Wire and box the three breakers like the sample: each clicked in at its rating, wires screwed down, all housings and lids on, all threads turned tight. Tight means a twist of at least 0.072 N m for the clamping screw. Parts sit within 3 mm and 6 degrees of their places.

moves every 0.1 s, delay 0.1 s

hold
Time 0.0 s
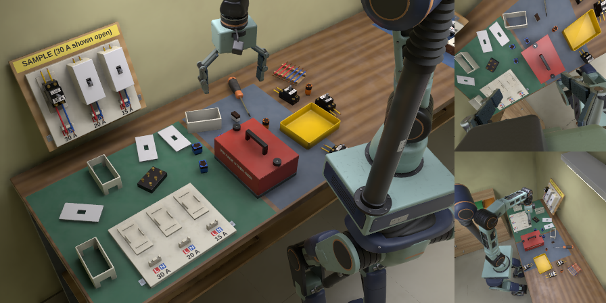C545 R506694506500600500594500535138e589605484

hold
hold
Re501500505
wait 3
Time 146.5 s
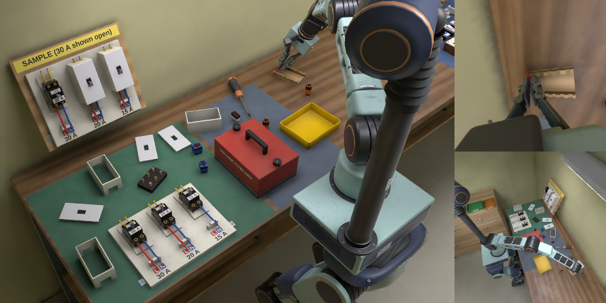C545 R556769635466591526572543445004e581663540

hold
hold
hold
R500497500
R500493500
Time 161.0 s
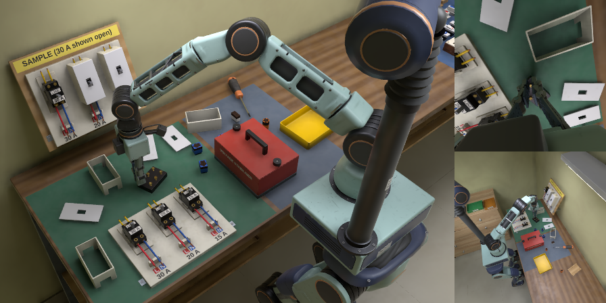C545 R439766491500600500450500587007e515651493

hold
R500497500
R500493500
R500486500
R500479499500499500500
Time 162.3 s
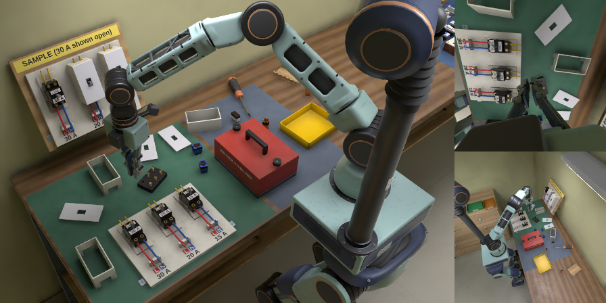C545 R441740471499600501410499543007e521637487

R504496461499466499500
R504500461499465500500
R504503461500465500500
R504505461500466500500e492507495
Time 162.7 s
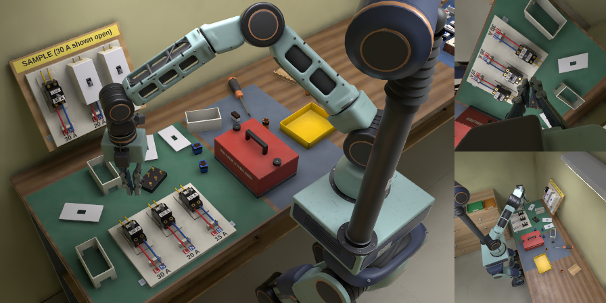C545 R443740455500600500400500491007e519637484

R503508462499467500500
R503511464499468500500
R503516471499474500500
R503521478500480500500
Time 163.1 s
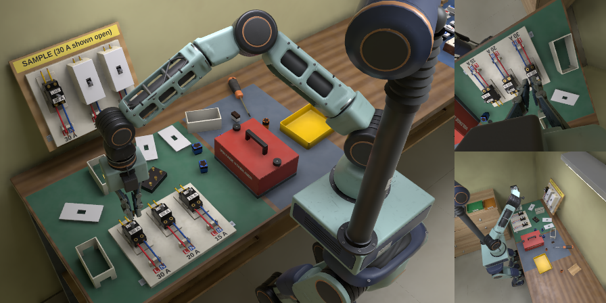C545 R444743441500600500413500451007e516641482

R501523487500488500500
R500522494500495501500
R500517499
R501511500499500500500
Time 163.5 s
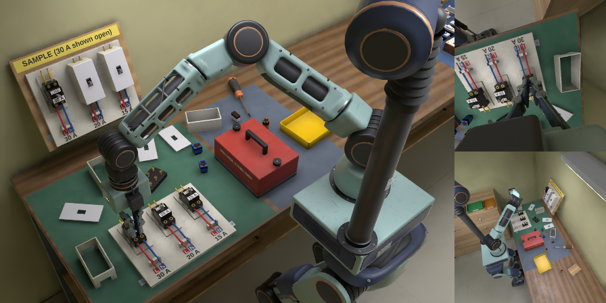C545 R445754436500600500421500438007e511646480

R500505500
R500501500500500500500
R500500500
hold
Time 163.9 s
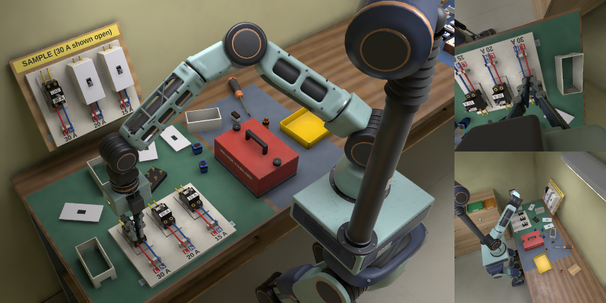C545 R445755436500600499421500438007e511647480

hold
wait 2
R500501500
R500502499
R499504499
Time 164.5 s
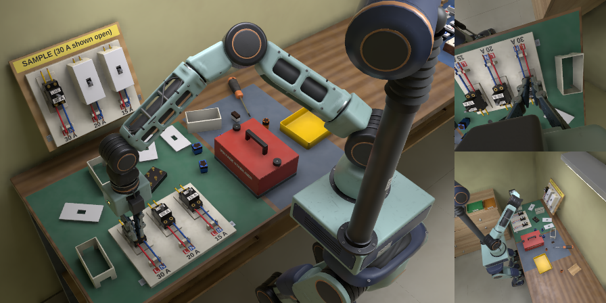C545 R445755436500600499421500438007e511647480

R499505499
R500505500
R500503500
hold
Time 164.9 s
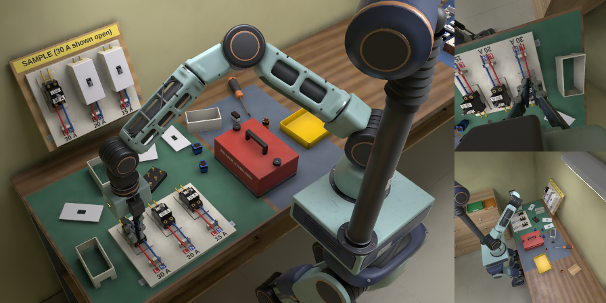C545 R445757436500600499421500438007e510648480

hold
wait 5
R500502500
R500503500
R500504500
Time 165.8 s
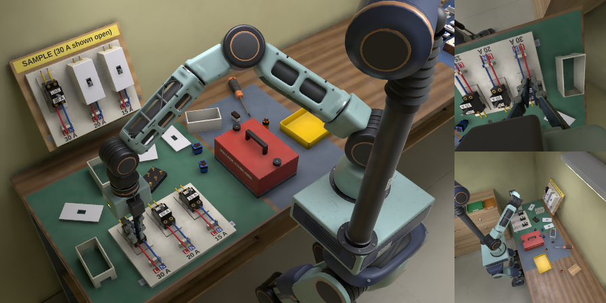C545 R445758436500600499421500438007e510649480

R500504500
R500503500
hold
hold
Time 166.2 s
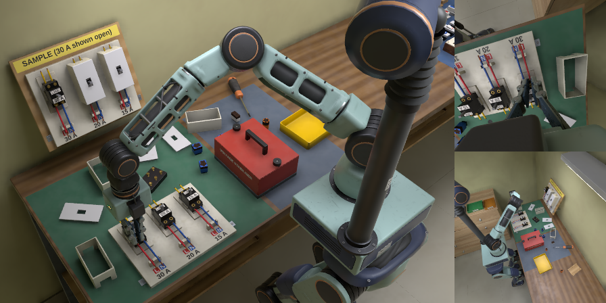C545 R445759436500600499421500438007e510649480

R500500500500500500510
R500500500500500500507
hold
hold
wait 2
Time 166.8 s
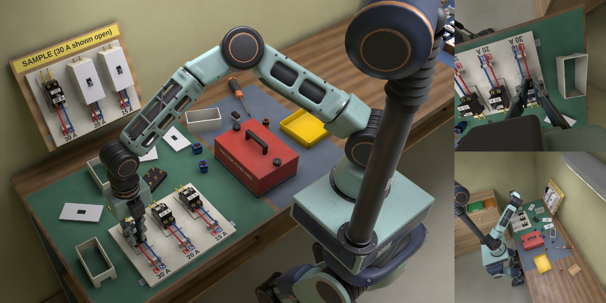C545 R445759436500600499421500438015e510649480

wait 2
R500497500
R500494500
R500487501
R500481504500501500500
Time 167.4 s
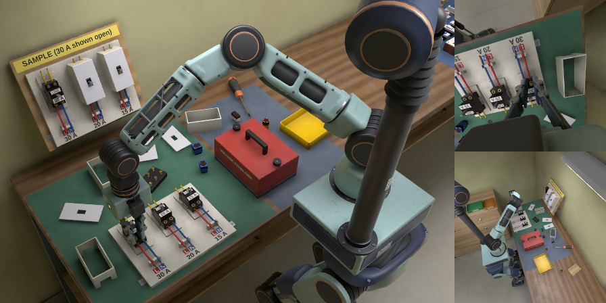C545 R445756436500600500421500438015e511648480

R501476512500503500500
R502475522500505500500
R502477536500508500500
R503482547500511500500
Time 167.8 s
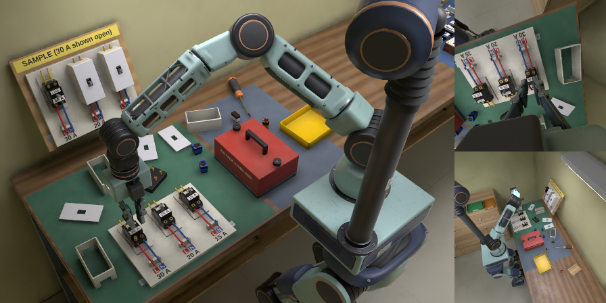C545 R445747443499600500418499443015e515643482

R503490556500513499500e518494526
R504497561500513499500
R503505560500513499500
R503510556501513500500
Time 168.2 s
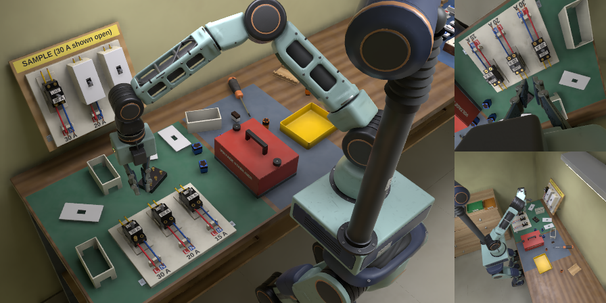C545 R447744470500600499408500462015e524640495

R503517546501511500500
R503523534501508500500
R501525521
R500522510500502500500
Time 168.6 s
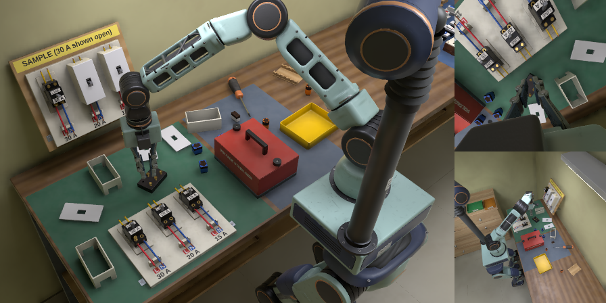C545 R448753486500600500404500473015e525644501

R500516503
R500510500
R500505499
hold
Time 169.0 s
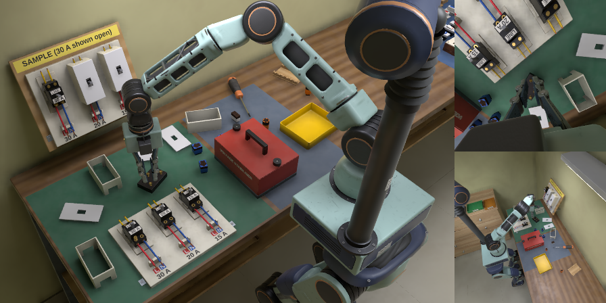C545 R448758486500600500403500474015e523646502

hold
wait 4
R500506500
R500512500
R500517501
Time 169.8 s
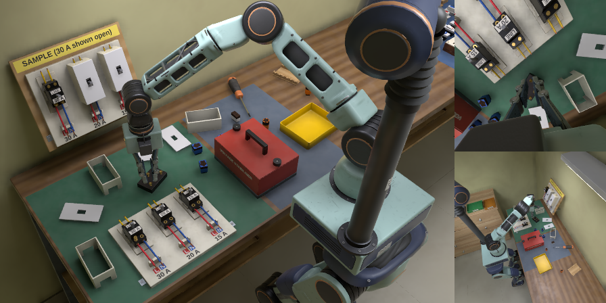C545 R448760486500600500403500474015e523647502

R500516500
R500512500
R500507500
R500503500
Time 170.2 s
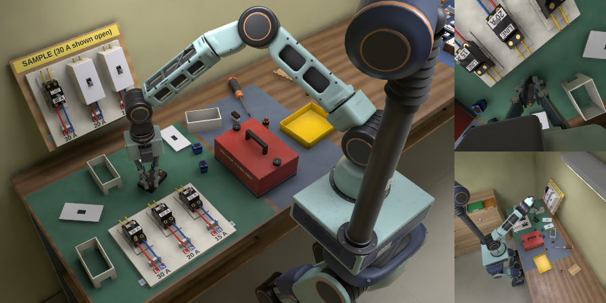C545 R448766487500600500403500474015e521650502

R500501500
hold
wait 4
R500500500500500500485
hold
